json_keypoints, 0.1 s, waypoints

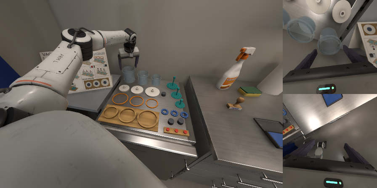R 400 -300 245, 0 0 -100, -11 -99 0, 128. L 614 597 130, 19 36 -91, -88 48 0, 114. Base. Head 40 42. Camera 134 54 479, 57 48 -67, 64 -76 0
{"right": {"points": [399.8, -300.7, 365.0, 408.1, -226.8, 245.2, 392.0, -374.0, 244.8]}, "left": {"points": [590.9, 554.0, 239.0, 555.4, 629.5, 129.8, 673.0, 565.4, 129.4]}, "base": [0.0, 0.0, 0.000], "head": [0.701, 0.733]}

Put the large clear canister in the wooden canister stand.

{"right": {"points": [400.2, -300.9, 365.6, 408.5, -227.0, 245.8, 392.4, -374.1, 245.4]}, "left": {"points": [590.4, 554.7, 229.2, 555.7, 630.1, 119.6, 672.7, 564.8, 119.6]}, "base": [0.2, 0.0, -0.001], "head": [0.683, 0.733]}
